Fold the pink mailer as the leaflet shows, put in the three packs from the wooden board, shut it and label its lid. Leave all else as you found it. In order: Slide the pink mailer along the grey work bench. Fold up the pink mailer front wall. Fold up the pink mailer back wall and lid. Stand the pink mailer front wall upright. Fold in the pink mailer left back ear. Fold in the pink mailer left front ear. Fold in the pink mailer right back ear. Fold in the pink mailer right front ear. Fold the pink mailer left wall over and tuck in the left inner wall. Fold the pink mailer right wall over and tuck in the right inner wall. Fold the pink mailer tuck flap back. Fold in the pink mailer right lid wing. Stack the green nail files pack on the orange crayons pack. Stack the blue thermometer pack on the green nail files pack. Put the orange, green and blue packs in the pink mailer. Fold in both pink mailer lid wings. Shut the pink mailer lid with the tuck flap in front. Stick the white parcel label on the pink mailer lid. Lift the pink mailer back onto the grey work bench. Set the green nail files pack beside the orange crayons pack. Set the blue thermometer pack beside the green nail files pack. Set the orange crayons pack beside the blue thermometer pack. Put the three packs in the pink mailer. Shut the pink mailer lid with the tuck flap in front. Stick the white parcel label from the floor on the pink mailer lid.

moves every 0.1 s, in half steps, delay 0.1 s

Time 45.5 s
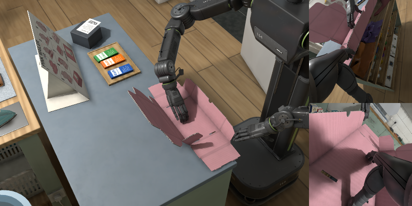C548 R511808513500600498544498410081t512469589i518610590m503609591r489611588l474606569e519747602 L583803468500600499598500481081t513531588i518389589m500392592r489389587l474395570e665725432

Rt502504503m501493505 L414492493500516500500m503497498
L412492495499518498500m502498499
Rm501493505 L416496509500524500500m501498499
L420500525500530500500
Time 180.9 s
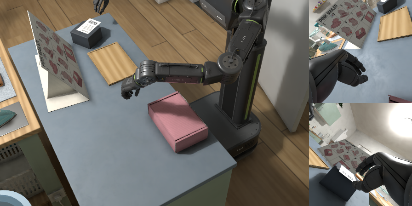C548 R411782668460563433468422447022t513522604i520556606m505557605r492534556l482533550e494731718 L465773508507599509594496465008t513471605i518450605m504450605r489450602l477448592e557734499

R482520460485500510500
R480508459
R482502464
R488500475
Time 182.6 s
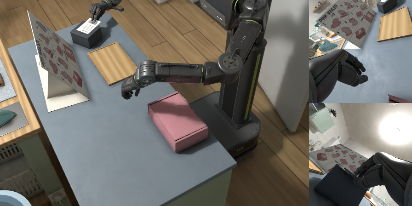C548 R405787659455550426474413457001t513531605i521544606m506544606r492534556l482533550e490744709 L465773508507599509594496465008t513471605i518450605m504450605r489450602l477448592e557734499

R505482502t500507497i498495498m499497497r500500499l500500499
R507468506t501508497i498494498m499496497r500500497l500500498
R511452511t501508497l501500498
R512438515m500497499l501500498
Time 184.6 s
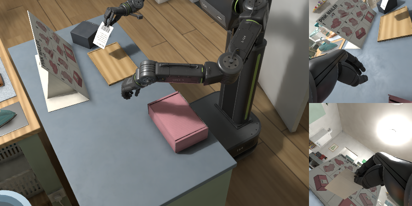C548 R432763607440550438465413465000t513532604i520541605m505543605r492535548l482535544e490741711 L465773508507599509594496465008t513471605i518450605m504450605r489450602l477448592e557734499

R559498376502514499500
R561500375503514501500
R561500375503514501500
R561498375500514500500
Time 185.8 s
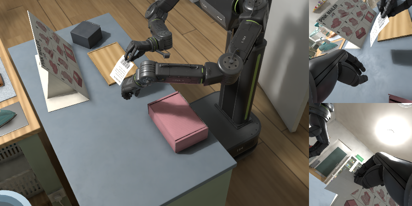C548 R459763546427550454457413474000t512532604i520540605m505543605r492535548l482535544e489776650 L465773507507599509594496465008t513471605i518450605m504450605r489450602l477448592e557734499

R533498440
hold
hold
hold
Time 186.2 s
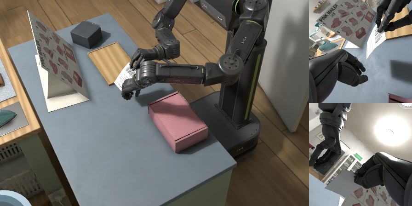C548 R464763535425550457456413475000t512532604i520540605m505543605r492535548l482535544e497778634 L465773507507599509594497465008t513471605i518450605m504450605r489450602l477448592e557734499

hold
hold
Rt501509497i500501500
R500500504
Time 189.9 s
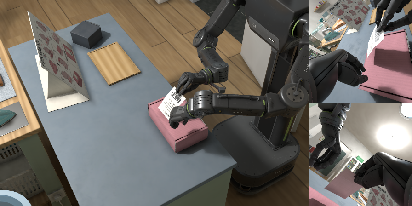C548 R511763497424550459456413476000t512533604i520541605m505543605r492535548l482535544e547778595 L512773469507599509593497463008t513471605i518450605m504450605r489450602l477448592e603734458

R496520500492510497500i500499500m500496498
R495526498490514495500
R495528498489514494500e532512477
R497520499e528510483
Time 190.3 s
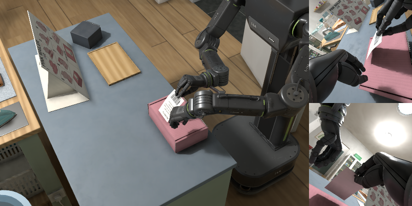C548 R510767496422550462452414484000t513533604i521542606m506543605r492535548l482535544e550780592 L512773469507599509593497463008t513471605i518450605m504450605r489450602l477448592e603734458

Ri499497499m499496498
hold
hold
R499502503503498501500
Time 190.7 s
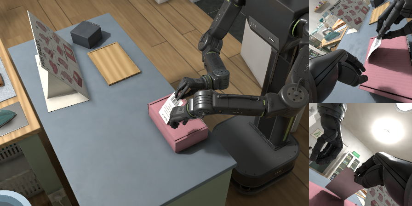C548 R510768496422550462451414486000t513533604i521542606m505542605r492535548l482535544e552781591 L512773469507599509593497463008t513471605i518450605m504450605r489450602l477448592e603734458

R499504503505496502500
R501506504506494504500
R504506505506492504500
R509512507504494505500
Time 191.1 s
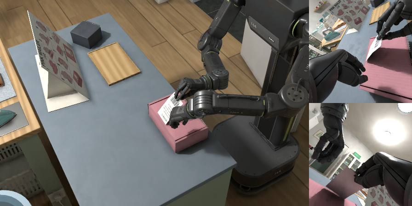C548 R510769496422550462453414482000t513533604i521542606m505542605r492535548l482535544e552781593 L512773469507599509593497463008t513471605i518450605m504450605r489450602l477448592e603734458

R515520511502496506500
R520526514498500505500
R523530515496500506500 L497500510
R520532514496500506500 L478510538
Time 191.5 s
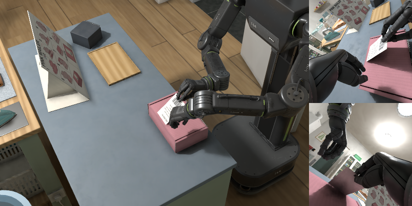C548 R513773498421548461456412482000t513533604i521542606m505542605r492535548l482535544e553782595 L512773469507599509593497463008t513471605i518450605m504450605r489450602l477448592e603734458

R518532512497500508500 L457522572
R513534512495500508500 L441532596
R513534510495500510500 L438540601
R510534509494500511500 L452552585
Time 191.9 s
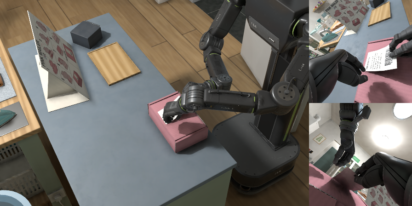C548 R515778499420544460460410483000t513533604i521542606m505542605r492535548l482535544e554784597 L504777480508599509593496463008t513471605i518450605m504450605r489450602l477448592e597735462

R511532506494500511500 L471558563
R508522505 L494546541
R505512502 L513528527
L525512520e516504487
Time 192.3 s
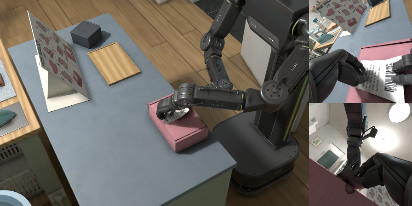C548 R516783500417538458465407486000t513533604i521542606m505542605r492535548l482535544e556785598 L500786490507599509593496463008t513471605i518450605m504451605r489450602l477448592e592740468

L531506520
L533504519m500499501
L533504519
L525502514m500498502
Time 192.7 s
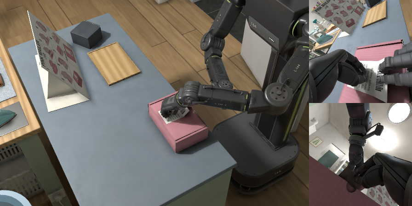C548 R516784500417538458465407486000t513533604i521542606m505543605r492535548l482535544e556785598 L505787493507599508593497463007t513471605i518450605m504452604r489450602l477448592e596740465

hold
L508502503
Lm499497502
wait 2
Rt501504499i499498499m500498499 Lm500497502
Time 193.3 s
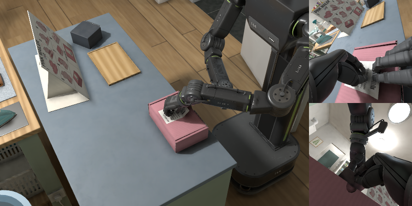C548 R516784500417538458465407486000t513533604i521542606m505543605r492535548l482535544e556785598 L506786494507599508593497463008t513471605i518450605m503451605r489450602l477448592e597740464

R503494503t499500500i500501500m500499500
Rt500499500m500501500 Lm500496502
R506492504t500499500i500502501m500502500
R509492507t500499500i500503501m500503500e512508504
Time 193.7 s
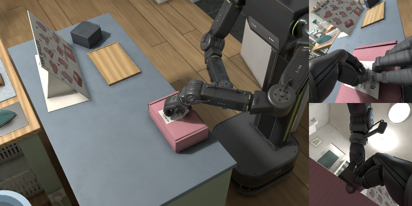C548 R517783500417538458465407486001t513530605i521544606m505543605r492535548l482535544e556785598 L506786494507599508593497463008t513471605i518450605m503451605r489450602l477448592e597740464

R514490509t500499499i500503500m500504500e520512507
R522492513t500493499i500511500m500510500r500499502l500500501e526514511 Lm500496503
R527492520t500493499i500511500r500498503l500500503e525516516 Lm500495503
R528486532t500494499i499508499r500499505l500499503
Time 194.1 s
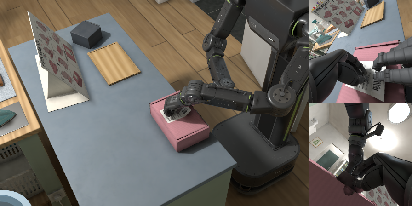C548 R519782501417538458465408486019t513521605i521553606m505552605r492534550l482535545e560787599 L507787494507599509593497463007t513471605i518450605m504453604r489450602l477448592e597741464

R526476550i499502499l501497503 L503502501m500493504
R518462574t499500499r500500503l501498503 L511502506m500492504
R509452595t498502499e505512586 L522504513
R503446606t498505499r500500502l500500502e514512596 L531504518m499491504
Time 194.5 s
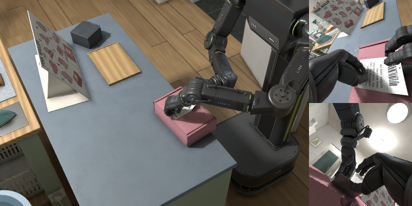C548 R522777512418538458464408486028t514514605i520555605m505554605r492534554l482532549e561789610 L508786495507599509593497463007t513471605i518450605m504453605r489450602l477448592e598741463

R500446605t497507499 L536508520
R499458575t497509498 L535510519t497501500m499494502
R499476541t496510498 L536510520m500499499
Rt500504500 L536508520t499504501m500504498
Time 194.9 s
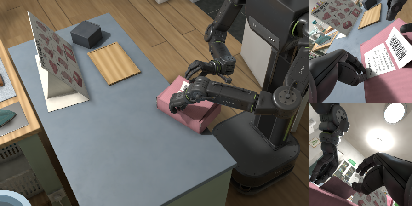C548 R522770526418538458465408486020t511522603i520555605m505554605r492534556l482532550e562790622 L513786498506599508593497463007t512468603i518451605m503445608r489450602l477448592e602741461

Rt501502501 L538508522t500505502i500500501m500505498
L540508519t500506502
Rt501501501 L540506519499498498500
L538490504t500507501i500499500
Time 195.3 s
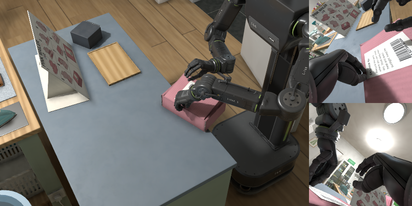C548 R522770526417538458465407486018t512523604i520555605m505554605r492534556l482532550e562790622 L519786501506599508593497463005t512468604i517452605m503450606r489450602l477448592e606741459

L539470489t500507501
L546446463t500506501i500498500
L556432444t501500500
L564424432t501497499e570456464
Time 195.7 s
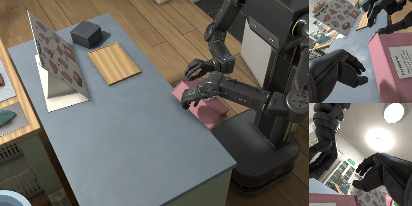C548 R522770526417538458465407486018t513524604i520555605m505554605r492534556l482532550e562790622 L526779497507599508593497464012t512475605i517450605m503450606r489450602l477448592e613738455

L564428432i500501500e569456469
L545446450t500498500i500501500
hold
hold
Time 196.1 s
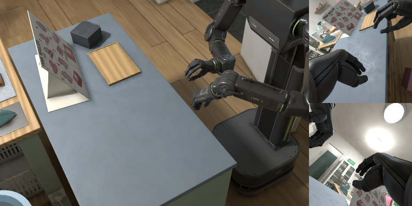C548 R522770526417538458465407486018t513524604i520555605m505554605r492534556l482532550e562790622 L535770487507599508593497464009t513472605i517451605m503450606r489450602l477448592e623732450

L502496499
hold
hold
hold
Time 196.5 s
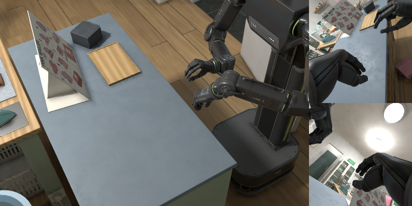C548 R522770526417538458465407486018t513524604i520555605m505554605r492534556l482532550e562790622 L535770487507599508593496464009t513471605i517451605m503450606r489450602l477448592e623732450

L501498504
L500498504
hold
L500498504
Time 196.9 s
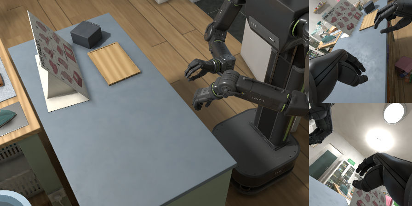C548 R522770526417538458465407486018t513524604i520555605m505554605r492534556l482532550e562790622 L535770487507599508593496464009t513471605i517451605m503450606r489450602l477448592e623732450

hold
hold
hold
hold
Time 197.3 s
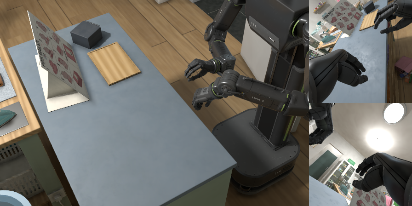C548 R522770526417538458465407486018t513524604i520555605m505554605r492534556l482532550e562790622 L534769487507599508593496464009t513471605i517451605m503450606r489450602l477448592e623732450

hold
R501502502501498502500
R506516500507492506500
R513546495515480511500e491494531
R524588495528464517500e488488556
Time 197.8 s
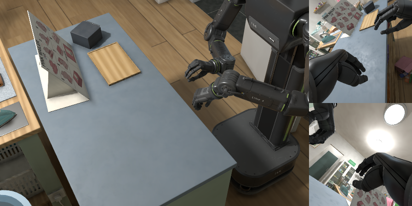C548 R523771525418537457467407483018t513524604i520555605m505554605r492534556l482532550e562790623 L534769487507599508593496464009t513471605i517451605m503450606r489450602l477448592e623732450

R538642504544446519500e483478582
R555706532564428516500e475464606
R571770584586414505500e472448627
R588826659609406488500e473432635
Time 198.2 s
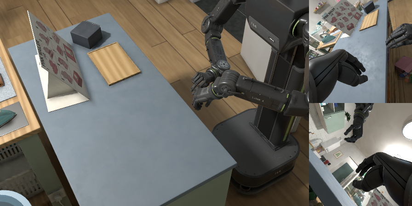C548 R532803528433546442491417444018t513524604i520555605m505554605r492534556l482532550e559785640 L534770487507599508593496464009t513471605i517451605m503450606r489450602l477448592e623732450

R621860749629406463500
R667856836641412439500
R707800906645420420500
R726710949639428410500e499432580 L503500501
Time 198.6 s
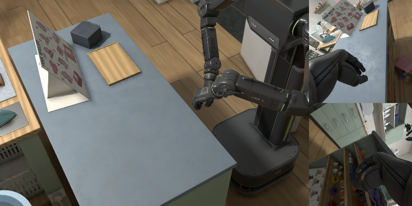C548 R559863576479594473519477404018t513524604i520555605m505554605r492534556l482532550e557773660 L534769488507599508593496464009t513471605i517451605m503450606r489450602l477448592e623732450

R714610951626440406500e498434567
R685524915607454411500e498440555
R646466849587468421500e497450542
R607442765568480437500e496462529
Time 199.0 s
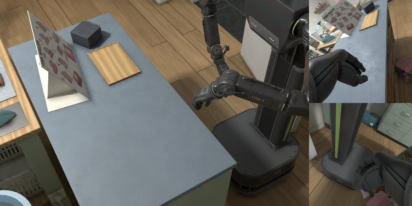C548 R593875648527589537547521415018t513524604i520555605m505554605r492534556l482532550e558762671 L534770488507599508593496464009t513471605i517451605m503450606r489450602l477448592e623732450

R570446674545488457500
R536464593527494475500
hold
hold
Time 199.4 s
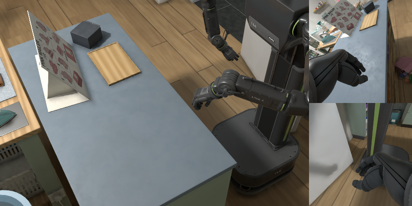C548 R602868671540573555556527422018t513524604i520555605m505554605r492534556l482532550e558759674 L534770488507599508593496464009t513471605i517451605m503450606r489450602l477448592e622732450

hold
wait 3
R504500499
hold
hold
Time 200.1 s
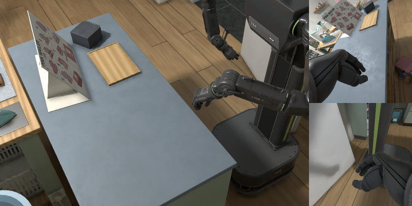C548 R602867671541572555557528422018t513524604i520555605m505554605r492534556l482532550e558759674 L534770488507599508593496464009t513471605i517451605m503450606r489450602l477448592e622732450

R502500499
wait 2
R499500496
R482500477499504503500
R451498435497512508500
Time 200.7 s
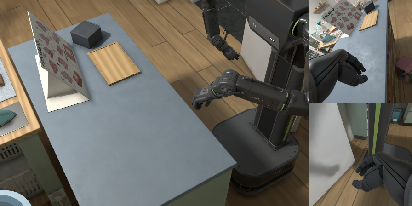C548 R602868670541573555556528422018t513524604i520555605m505554605r492534556l482532550e557759673 L534770488507599508593496464009t513471605i517451605m503450606r489450602l477448592e622732450

R406488380494522513500
R356470324492530518500
R312438277490538523500
R282394248486542529500
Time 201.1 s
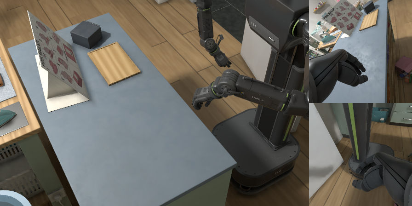C548 R580864644541579546541529413018t513524604i520555605m505554605r492534556l482532550e550756671 L534770488507599508593496464009t513471605i517451605m503450606r489450602l477448592e622732450

R267340237481546535500
R272288245480546542500
R292244270479546545500
R330220304476546548500
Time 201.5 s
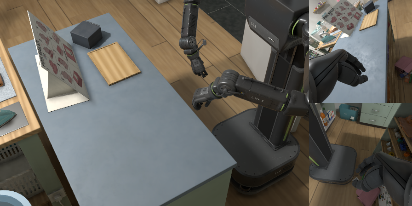C548 R541833600531591528510526404018t513524604i520555605m505554605r492534556l482532550e540745669 L534770488507599508593496464009t513471605i517451605m503450606r489450602l477448592e623732450

R371218344474546549500
R412238384473542547500
R445274420473538541500
R470324450476530533500
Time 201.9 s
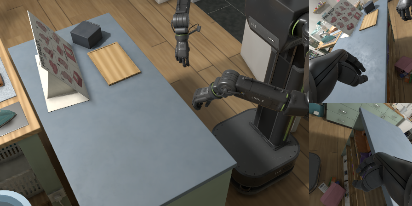C548 R522788577509599509481510402018t513524604i520555605m505554605r492534556l482532550e535734669 L534770488507599508593496464009t513471605i517451605m503450606r489450602l477448592e623732450

R487382471483520522500
R496436484489510511500
hold
hold
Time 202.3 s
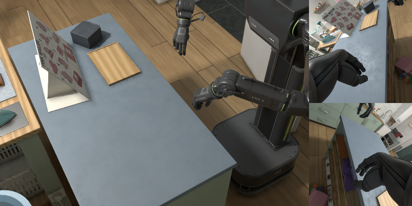C548 R519773573500600500472500404018t513524604i520555605m505554605r492534556l482532550e535731669 L534770488507599508593496464009t513471605i517451605m503450606r489450602l477448592e623732450

hold
hold
L541502512497498503500t500504500i500496500m500497500r500496500l500496500
L580508523493494505500t500509500i500490500m500491500r500492500l500492500
L610510530492492507500t500514500i500485500m500486500r500488500l499487500
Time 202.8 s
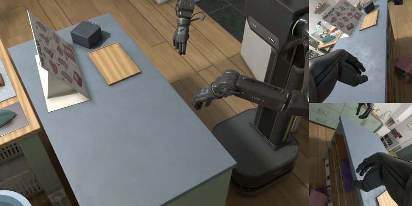C548 R519773573501600500472500404018t513524604i520555605m505554605r492534556l482532550e535731669 L537770488506600507593497464012t513473605i517449605m503448606r489448602l477446592e628732449

L618512533490492508500t500517500i500483500m500483500r500485500l499483500
R503498501 L621512535491492505500t500518500i500482500m500482500r500482500l500482499
L614512533491492505500t500517500i500484500m500484500r500485501l500485497
L580508525r500487500
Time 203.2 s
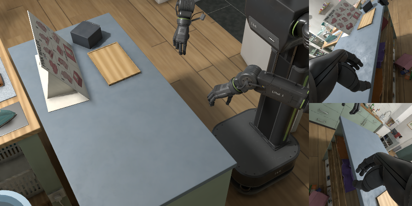C548 R519773573500600500472500404018t513524604i520555605m505554605r492534556l482532550e535731669 L557772494501600502595499469053t513493605i518427606m503427606r489428603l476424591e645730448

hold
Ll500497499
hold
hold
